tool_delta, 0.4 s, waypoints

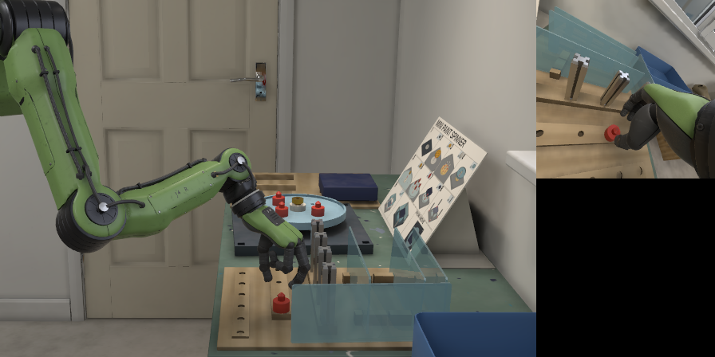R 31 541 1277, 0 100 0, 90 0 -44, 37, tips 15 20 125, 24 72 125, 6 73 125, -10 40 66. Base. Camera 627, 0 27 96, 100 -1 0

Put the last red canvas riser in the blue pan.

R501500545500500482500t500500500m500500500r500500500 B500500500
